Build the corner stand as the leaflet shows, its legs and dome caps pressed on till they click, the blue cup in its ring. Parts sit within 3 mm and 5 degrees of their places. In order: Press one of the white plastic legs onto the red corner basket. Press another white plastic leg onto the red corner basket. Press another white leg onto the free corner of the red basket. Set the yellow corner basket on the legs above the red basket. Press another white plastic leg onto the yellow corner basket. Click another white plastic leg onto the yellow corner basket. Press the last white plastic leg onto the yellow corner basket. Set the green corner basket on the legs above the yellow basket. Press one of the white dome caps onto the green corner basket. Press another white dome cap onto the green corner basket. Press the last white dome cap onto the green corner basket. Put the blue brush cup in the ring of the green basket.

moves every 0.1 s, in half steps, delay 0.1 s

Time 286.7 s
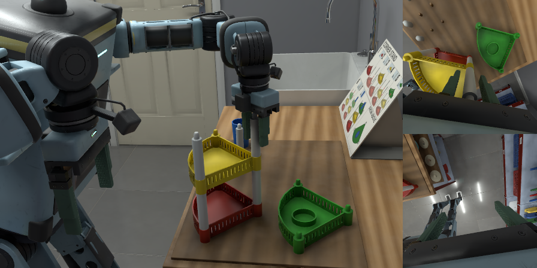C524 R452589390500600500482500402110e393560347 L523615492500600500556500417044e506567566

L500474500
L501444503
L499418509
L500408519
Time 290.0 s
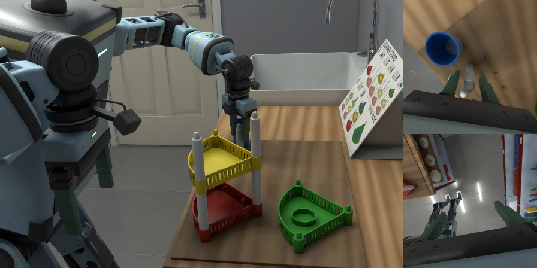C524 R452589390500600500482500402110e393560347 L519652575500600501556500417044e466573625

L500526500
hold
hold
L500500500500500500460
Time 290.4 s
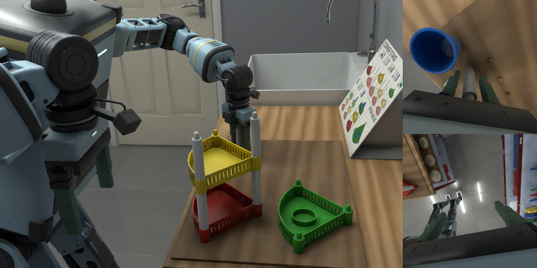C524 R452589390500600500482500402110e393560347 L519657574501600501556500417044e467575624

L500500500500500500460
L500500500500500500461
hold
hold
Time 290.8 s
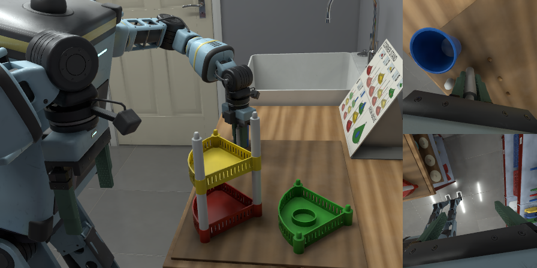C524 R452589390500600500482500402110e393560347 L519657574501600501556500417021e467575624

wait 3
L500476500
L499448497
L494426482e500472504
L487416468
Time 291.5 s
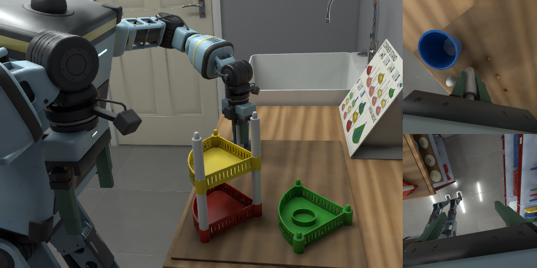C524 R452589390500600500482500402110e393560347 L519652574501600501556500417021e466574625

L482416453
L477422443
L475430435
L473434429
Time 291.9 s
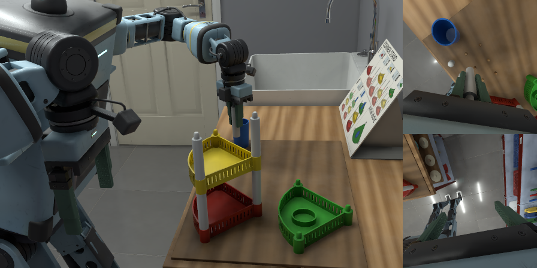C524 R452589390500600500482500402110e393560347 L515634565501600500556500417021e468569625

L473440426
L471442425
L470444423
L469448422e555478450
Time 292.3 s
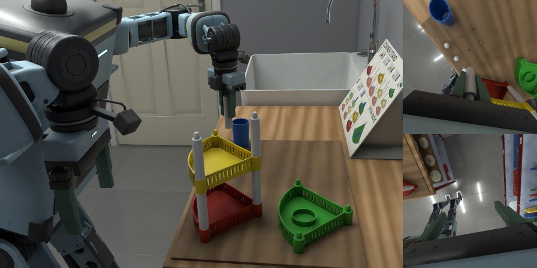C524 R452589390500600500482500402110e393560347 L509619546501600500557500417021e479566616

L470452420500500500500
L470458423
L475478435500500500500
L483498456
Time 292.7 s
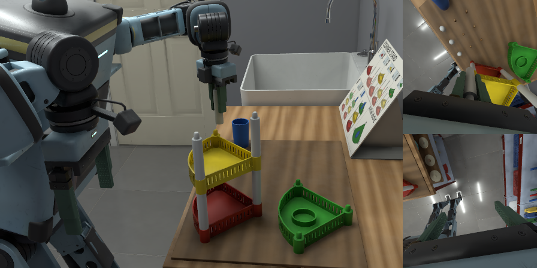C524 R452589390500600500482500402110e393560347 L502609529502600500557499418021e491562603

L490504478
L497502493
hold
hold
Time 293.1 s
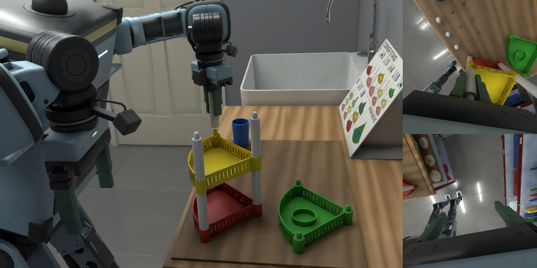C524 R452589390500600500482500402110e393560347 L501609525502600500557499418021e493563601

hold
L501506498502500501500
L501510498
L501516498
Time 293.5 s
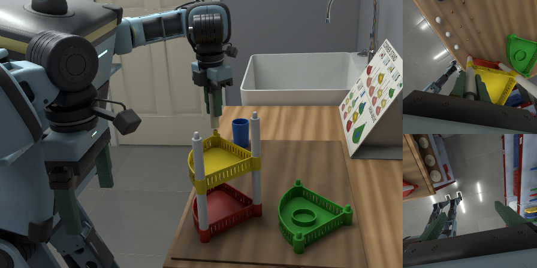C524 R452589390500600500482500402110e393560347 L501610525501600501557500418021e493563601

L500518500
L500520500
L500520500
L500518500
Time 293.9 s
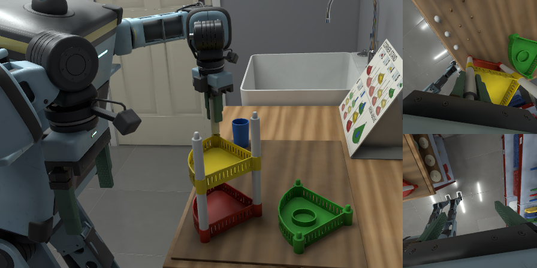C524 R452589390500600500482500402110e393560347 L501615525501600501557500418021e493565600

L500516500
L500520500
L500526500
hold
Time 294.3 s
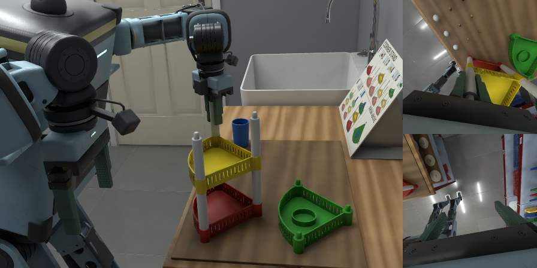C524 R452589390500600500482500402110e393560347 L501615525501600501557500418021e493566601

hold
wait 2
L500514500
L500504500502500501523
L500502500
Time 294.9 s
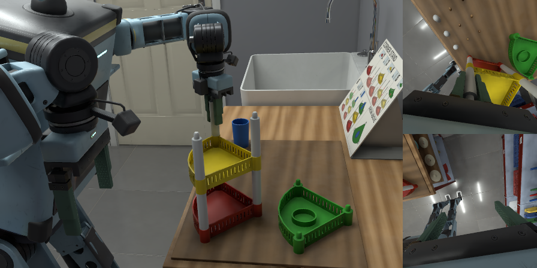C524 R452590390500600500482500402110e393560347 L501615525501600501557500418021e493566601

L500500500500500500500
hold
hold
hold
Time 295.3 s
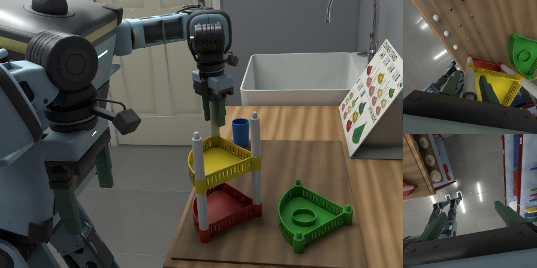C524 R452589390500600500482500402110e393560347 L501615525501600501557500418044e493566600

hold
L500474500
L503444499e501466498
L506418499500498500500
L509406496500492500500
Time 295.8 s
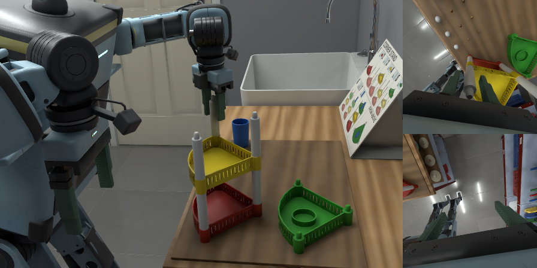C524 R452589390500600500482500402110e393560347 L501609525501600501557500418044e493563600

L526408488500480500500
L542424482502468501497
L558482475502456501500
L570540468500448500497
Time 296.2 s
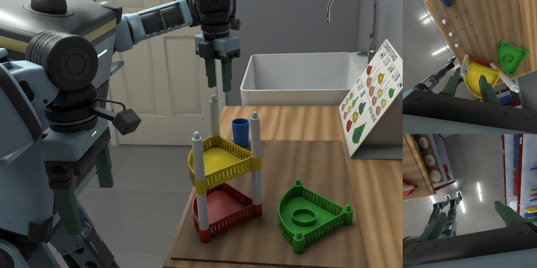C524 R452589390500600500482500402110e393560347 L506590522500600501568501426042e495554596

L572572467500444500500e520526468
L571576469501444498497e519524465
L568578470499446497500
L570580468499446497497
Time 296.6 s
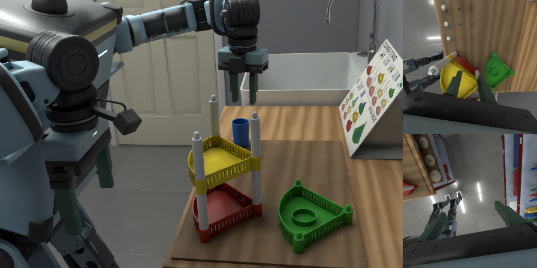C524 R452589390500600500482500402110e393560347 L523604515499600502593501464036e500559586

L571580469499446497500
L571580469498446499500
L568580470498448499500
L568582470501448498500
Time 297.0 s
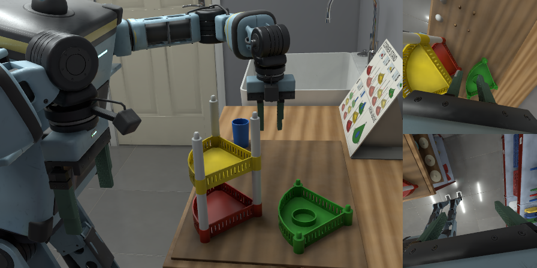C524 R452589390500600500482500402110e393560347 L538620508499600501600501503033e504567575

L567582471501448498500
L565584472499450497497
L561588474499454497500
L554590477499460497500
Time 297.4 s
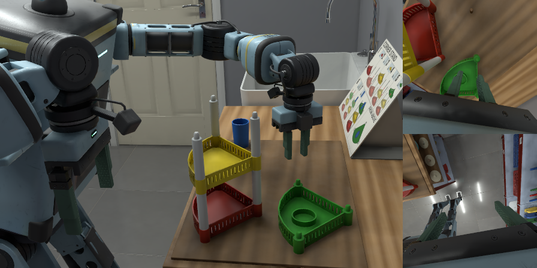C524 R452589390500600500482500402110e393560347 L550635503499600501593501536030e506574564

L538578484499472497500
L522562490499484497500
L509536496
L503514499501498498500
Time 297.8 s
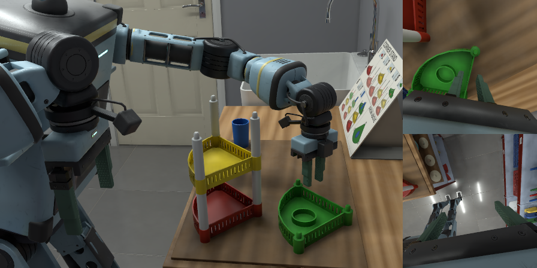C524 R452589390500600500482500402110e393560347 L559651499499600500583501556030e505582552

hold
L500500500
hold
hold
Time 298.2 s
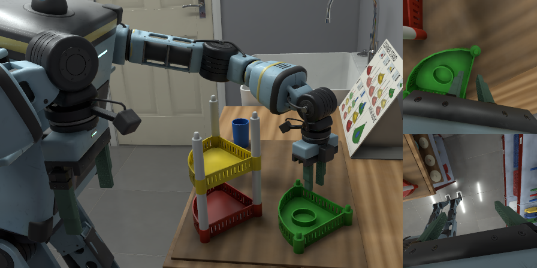C524 R452589390500600500482500402110e393560347 L559653499500600501582500557030e505582551

L499522502
L499544502499500502500
L498552499
L499544497
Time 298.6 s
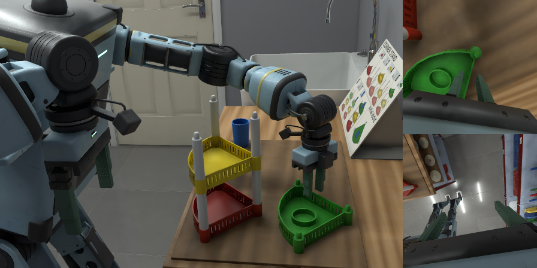C524 R452589390500600500482500402110e393560347 L559659500499600500582501557030e504585550

L500526500
L500510500
hold
L500500500500500500470
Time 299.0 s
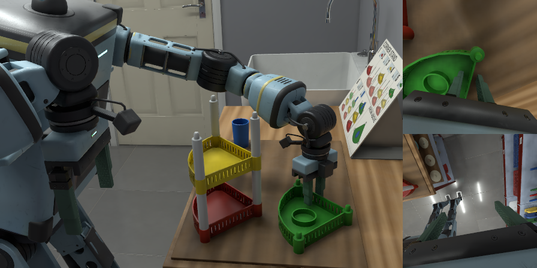C524 R452589390500600500482500402110e393560347 L559664499499600500582501557030e503588547

hold
hold
hold
hold
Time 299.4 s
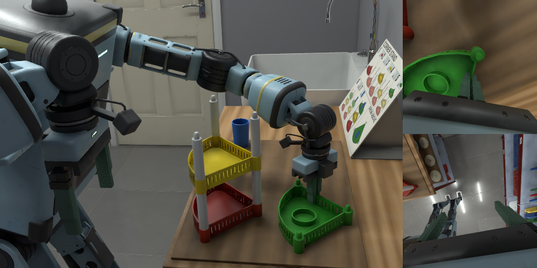C524 R452589390500600500482500402110e393560347 L559664499499600500582501557003e503588547

hold
L500472500
L497440501
L500410500
L499398502
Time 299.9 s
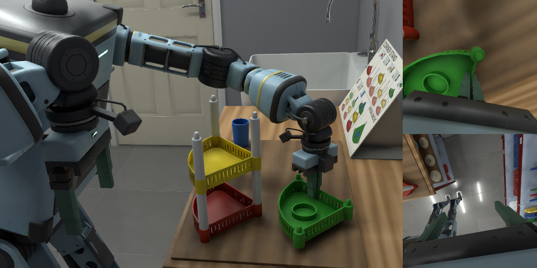C524 R452589390500600500482500402110e393560347 L559657499500600501582500557003e504585550

L497390501
L497390501
L497388501
L497388501
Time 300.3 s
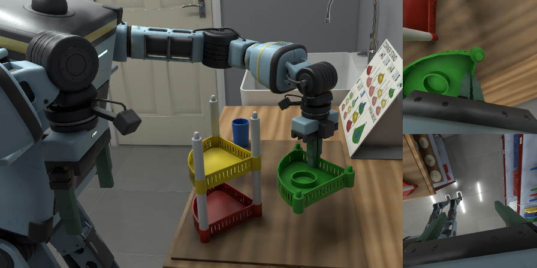C524 R452589390500600500482500402110e393560347 L559634500499600500582500557003e506573555

L496390502
L493390503500500500500
L491390504
L485394505
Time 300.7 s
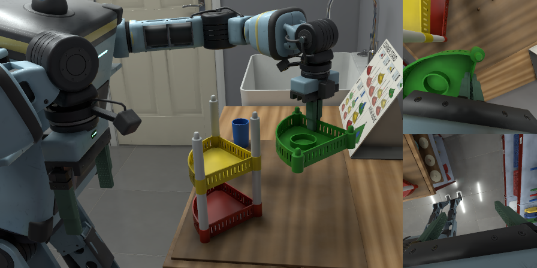C524 R452589390500600500482500402110e393560347 L558610500500600500582500557003e507562557

L468408510
L446430516e493462541
L420464523
L400494527
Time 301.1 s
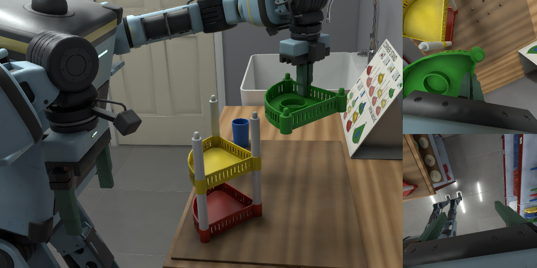C524 R452589390500600500482500402110e393560347 L550590502500600500582500557003e506552562

L394506530
L391506531
L392506529
L393508528
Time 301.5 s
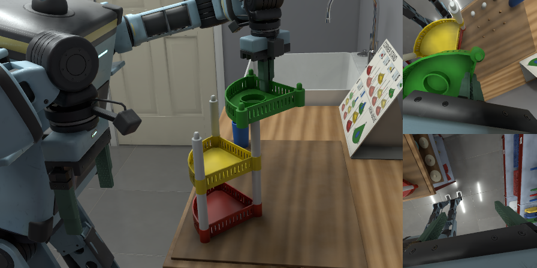C524 R452589390500600500482500402110e393560347 L526590509501600500582499557003e502553581

L411506525498500503500
L435506518
L464504508
L487502501
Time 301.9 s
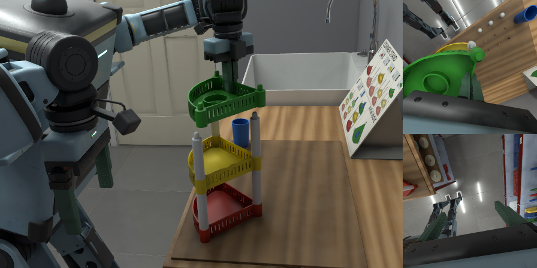C524 R452589390500600500482500402110e393560347 L510591513501600500583500556003e499554587

hold
hold
hold
L498504499
L499510497
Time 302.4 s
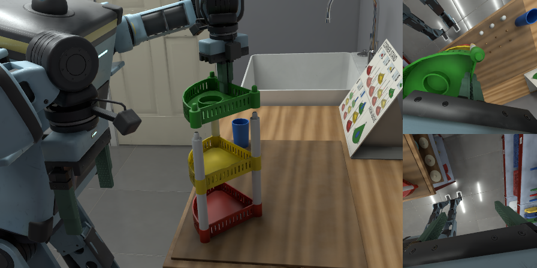C524 R452589390500600500482500402110e393560347 L508591514500600500582500557003e499554588

L499514497
L498516499
L500518500
L500520500e498504503
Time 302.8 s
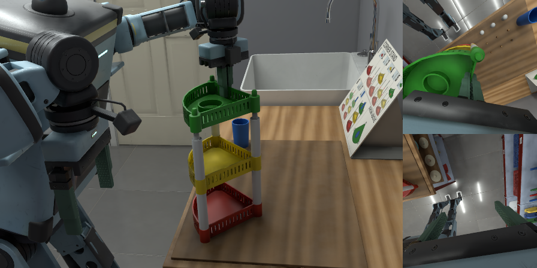C524 R452589390500600500482500402110e393560347 L508594513500600500582500557003e499555588

L500518500
L500514500
L497510501
hold
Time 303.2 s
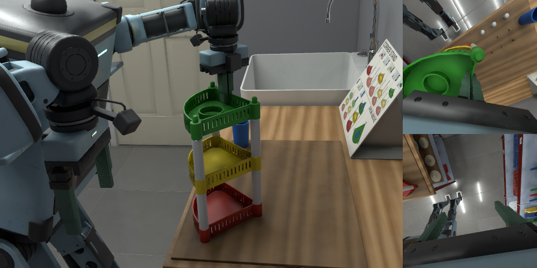C524 R452589390500600500482500402110e393560347 L508598513500600500582500557003e499556588

hold
hold
L500500500
hold
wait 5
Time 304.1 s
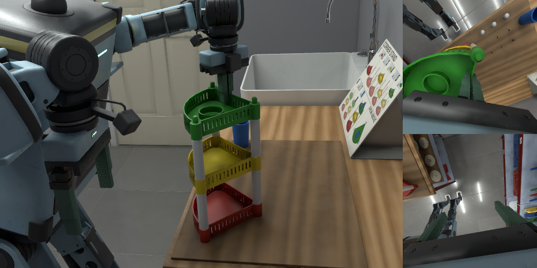C524 R452589390500600500482500402110e393560347 L508598513500600500582500557003e499556588

hold
L500500500500500500527
hold
hold
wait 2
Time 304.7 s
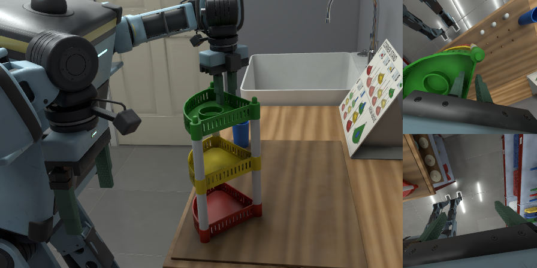C524 R452589390500600500482500402110e393560347 L508598513500600500582500557030e499556588

hold
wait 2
L500474500
L499448506500500500503
L489434533
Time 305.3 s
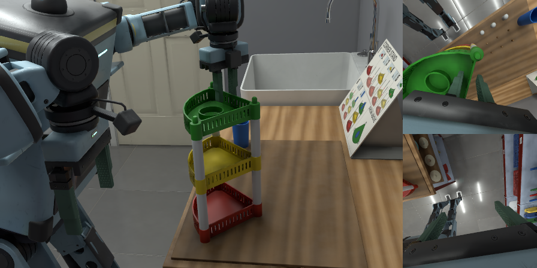C524 R452589390500600500482500402110e393560347 L508594513500600500582500557030e499555588

L479436564502500501509e463454559
L469448587e448458576
L467470595500500500503
L471518584
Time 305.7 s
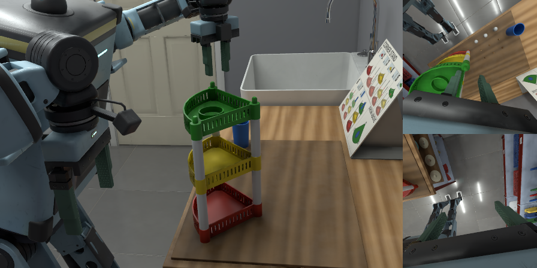C524 R452589390500600500482500402110e393560347 L503582528500600500583500556042e492547599

L478564566
L483592546
L487602532
L490606520
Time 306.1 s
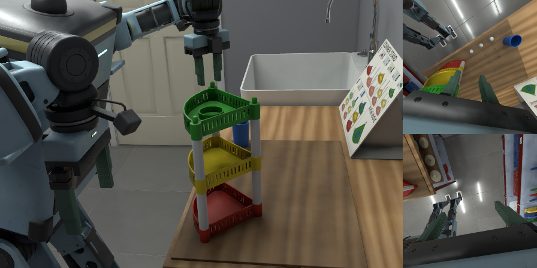C524 R452589390500600500482500402110e393560347 L498596541500600500583500557042e481555613

L493608515e481538519
L495608511e484536514
L495608508e489538510
L497610505e493542503
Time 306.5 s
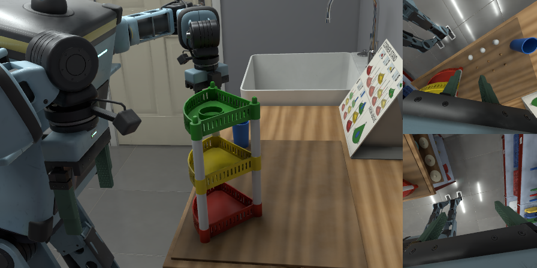C524 R452589390500600500482500402110e393560347 L497620544500600501583500556042e477564618

L498608503e497544498
L499606502497500501500e498538496
L497606501e501538494
L499588502
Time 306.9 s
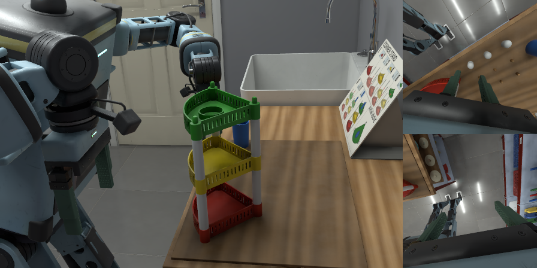C524 R452589390500600500482500402110e393560347 L497644545499600500583500556042e476573618

L500564500
L500534500
hold
hold
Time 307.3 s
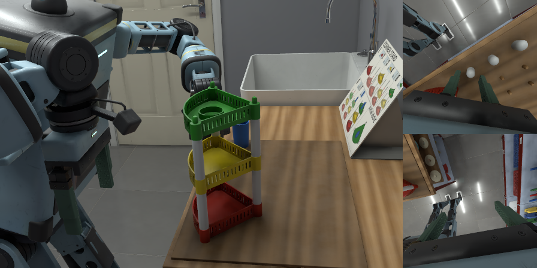C524 R452589390500600500482500402110e393560347 L497656545500600500583500556042e477579616

hold
hold
L503516499501498498500
L506534499504498498500
L504540500
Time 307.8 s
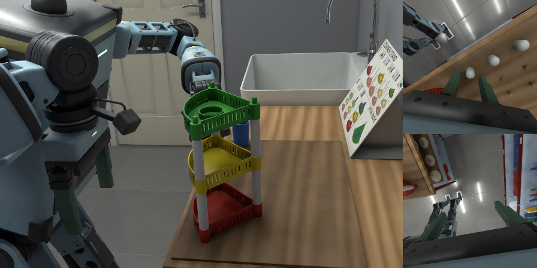C524 R452589390500600500482500402110e393560347 L497658545501600501582499557042e477579616

L503534499
L500522500
hold
hold
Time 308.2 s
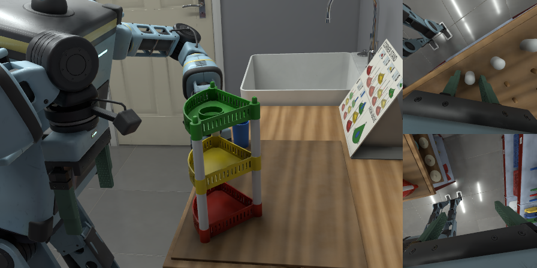C524 R452589390500600500482500402110e393560347 L497664545501600502582498557042e478583614

L500500500500500500460
L500500500500500500460
L500500500500500500460
L500500500500500500473
hold
